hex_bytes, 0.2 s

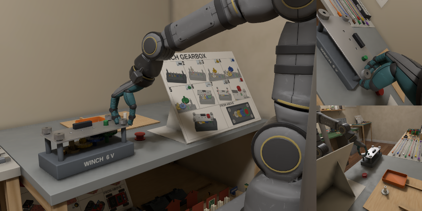R -90 191 728, 1 100 -1, -83 2 56, 26, tips 12 21 104, 20 59 105, 5 60 105. Base. Camera 290, 0 20 98, 100 1 0

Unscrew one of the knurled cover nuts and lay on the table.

8058028007F7810C46AA08008008008008008007F37F77FF800800800
